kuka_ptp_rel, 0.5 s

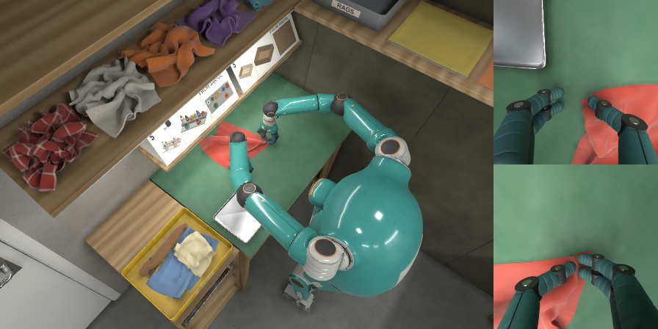R joints 74 47 -70 71 -99 78 31, 552 -231 14, 0 0 -100, -99 -13 0, 1, tips 0 -8 141, 12 10 144, -12 10 144. L joints 89 13 -81 43 -89 80 48, 539 -13 20, -8 -1 -100, 100 1 -8, 34, tips 0 27 146, 12 -25 147, -12 -25 147. Torso joints 479. Base. Camera 41 611 1422, 31 -41 -86, -78 -62 1

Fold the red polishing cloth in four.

R: PTP_REL {A1 0.21, A2 0.39, A3 0.13, A4 0.39, A5 0.17, A6 0.29, A7 0.04}
R: GRIP(0.8)
R: SET_thumb({thumb_x 0.0, thumb_y -3.1, thumb_z 3.2})
R: SET_index({index_x 0.0, index_y 0.5, index_z 2.0})
R: SET_middle({middle_x 0.0, middle_y 3.0, middle_z 1.9})
L: PTP_REL {A1 -0.03, A2 0.09, A3 -0.04, A4 0.25, A5 -0.05, A6 -0.07, A7 0.16}
L: GRIP(37.0)
